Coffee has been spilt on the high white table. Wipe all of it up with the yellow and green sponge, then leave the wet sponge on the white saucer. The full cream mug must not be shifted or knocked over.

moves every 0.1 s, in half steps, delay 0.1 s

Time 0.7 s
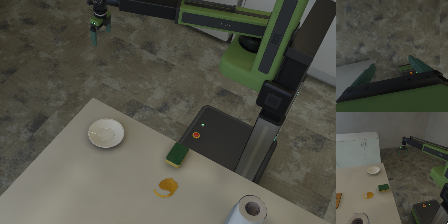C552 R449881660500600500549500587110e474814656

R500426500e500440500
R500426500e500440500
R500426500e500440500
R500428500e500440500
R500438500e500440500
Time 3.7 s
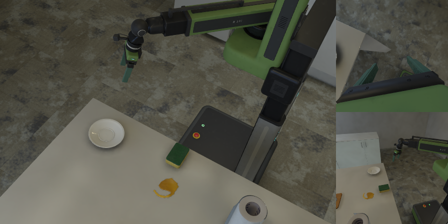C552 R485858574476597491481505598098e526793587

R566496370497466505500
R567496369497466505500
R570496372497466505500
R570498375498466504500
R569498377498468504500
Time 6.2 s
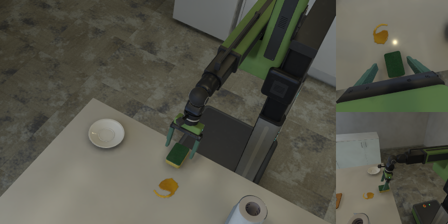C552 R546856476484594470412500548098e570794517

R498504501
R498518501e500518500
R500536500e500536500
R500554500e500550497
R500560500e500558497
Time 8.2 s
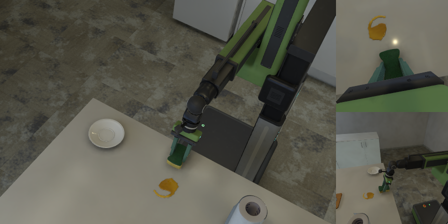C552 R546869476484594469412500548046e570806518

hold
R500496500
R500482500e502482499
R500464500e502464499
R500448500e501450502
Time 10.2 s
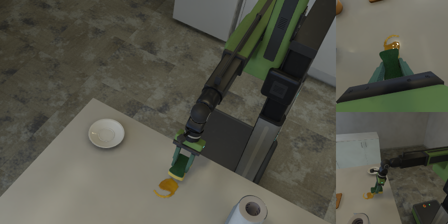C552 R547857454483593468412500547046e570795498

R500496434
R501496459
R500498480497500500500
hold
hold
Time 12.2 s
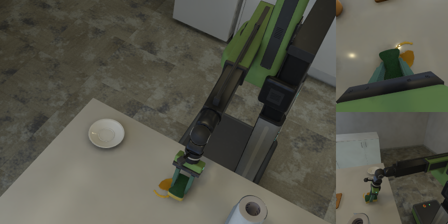C552 R547869440482592466412500548046e570807486

R456502524
R437502534
R424502539
R418502538
R426500525
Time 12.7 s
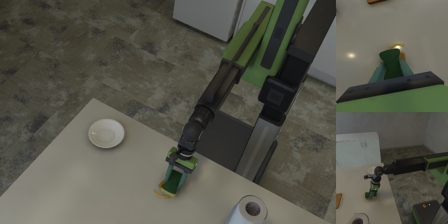C552 R539869445482592466412500547046e563808489

R438500508
R462500487
R489500470
R524500459
R549500452
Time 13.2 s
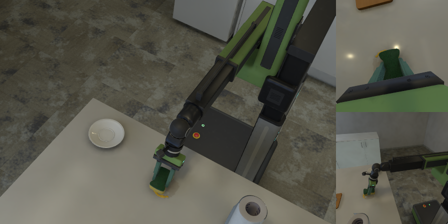C552 R529869446482593466412500548046e553807490

R565500450
R570500450
R560500450500500500500
R540502454
R509502463
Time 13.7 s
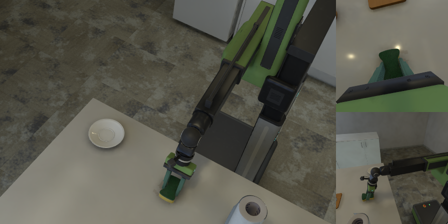C552 R540869437482592467412500548046e563807481

R480500475
R454500496
R433500515
R422500530
R420500537
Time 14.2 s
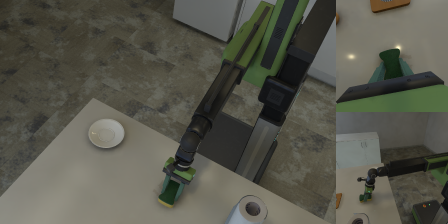C552 R536869433482593467412500548046e560807477

R433500535
R447502526
R466502519
hold
R491500505
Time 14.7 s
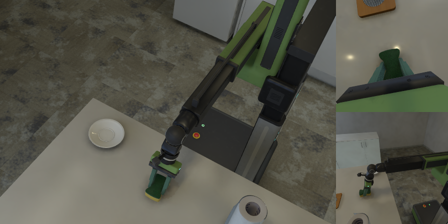C552 R524870439482592466412500548046e549808483

hold
hold
hold
hold
R497494500e500492497
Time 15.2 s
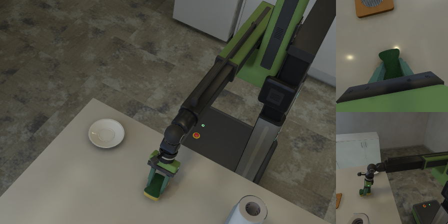C552 R524870439482592466412500548046e549808483

R497478500e500478497
R497458500e502460499
R500442500e503448500
R500438500e503440500
R500444500e502444499
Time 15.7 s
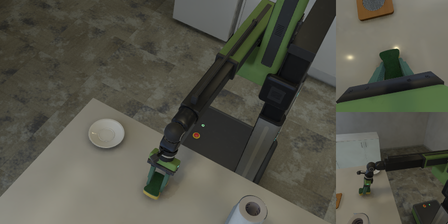C552 R523865439482592467412500548046e548803483

R500460500e500460500
hold
hold
hold
hold
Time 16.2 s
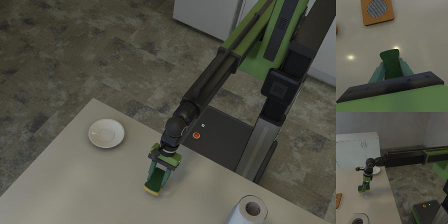C552 R523857439482593467412500548046e549795483

R484500518500504500500
R466500537500508500500
R442500563500512500500
R426500581500516500500
R415500592500518500500
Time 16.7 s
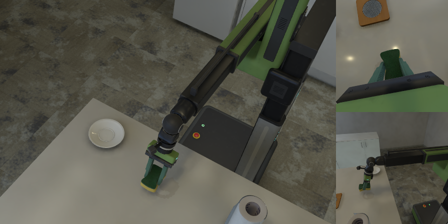C552 R519857444481593467414500550046e546795487

R410500599500520500500
R408500600500520500500
R408500603500520500500
R408500603501520502500
R408500603501520502500
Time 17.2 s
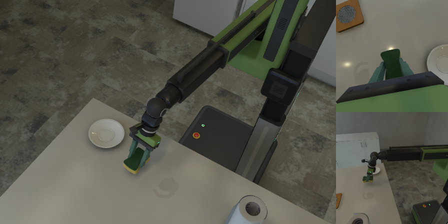C552 R501857463477592470421500561046e533795502

R409500604501522502500
R409500604500522500500
R409500604500522500500
R414500601500520500500
R424500588501518502500
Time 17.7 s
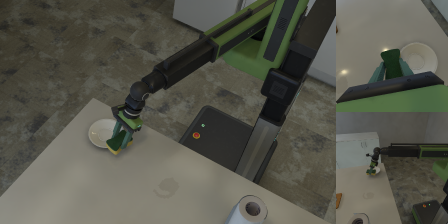C552 R483857484473592473431500572046e519795519

R440500572501514502500
R458500550501510502500
R473500531500506500500
R487500515
hold
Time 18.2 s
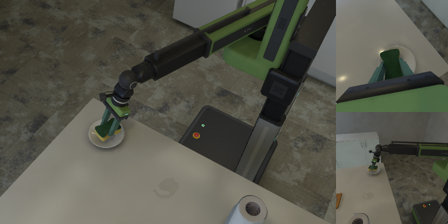C552 R471857497470592476438500578046e510795529

hold
hold
R500502500
R500510500e502512499
R500526500e502528499
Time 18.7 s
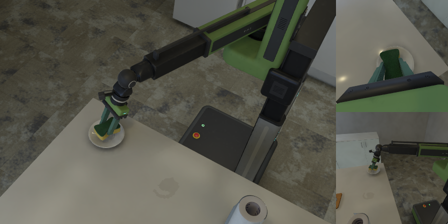C552 R470857498470592476438500579046e510795529

R500542500e500542500
R500550500e500552500
R500546500e500546500
Re500530500
hold
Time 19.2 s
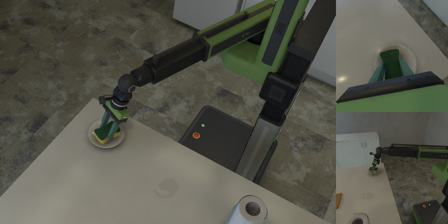C552 R470864498470592476438500579046e510802529

hold
hold
R500502500500500500538
hold
hold
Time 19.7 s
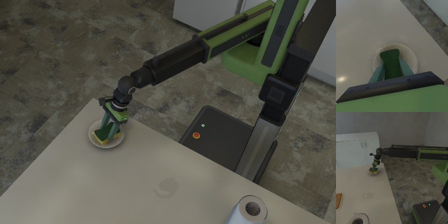C552 R470866498470592476438500579059e510804529

hold
hold
hold
hold
hold
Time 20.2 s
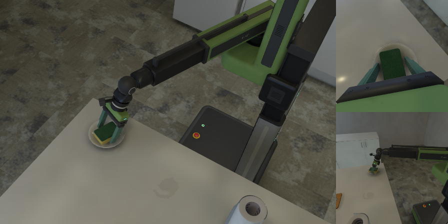C552 R470866498470592476438500579084e510804529

R498494501
R498484501e500484500
R498466501e500468500
R500448500e504454502
R500432500e508444504
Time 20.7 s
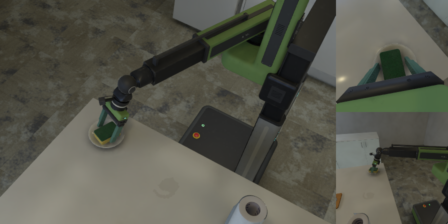C552 R470864498470592476438500579084e510802529

R500428500e509440505
R500426500e508440504
R500430500e504440502
R500432500e502440499
R500440500e496440495
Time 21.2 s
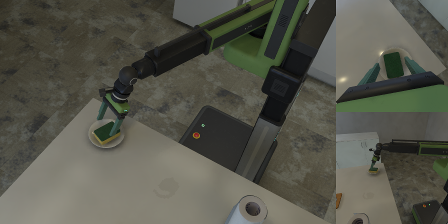C552 R470852498469592475438500579084e511790530

R500454500e493452495
hold
hold
hold
hold
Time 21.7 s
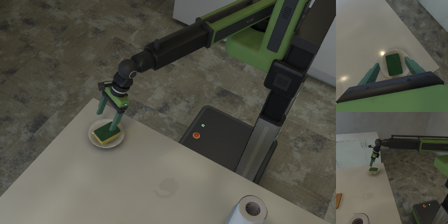C552 R470844498470592476438500579084e510782529

hold
hold
hold
hold
hold
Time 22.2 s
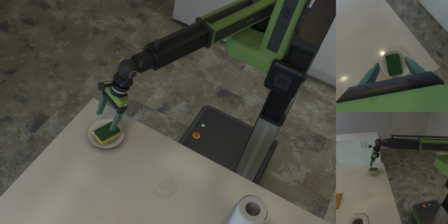C552 R470844498470592476438500579084e510782529

hold
hold
hold
hold
hold
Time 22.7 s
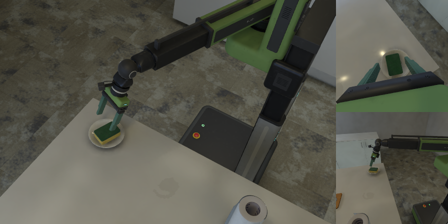C552 R470844498470592476438500579084e510782529

hold
hold
hold
hold
hold
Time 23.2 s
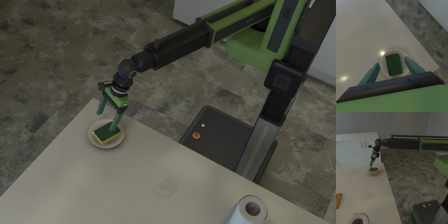C552 R470844498470592476438500579084e510782529

done
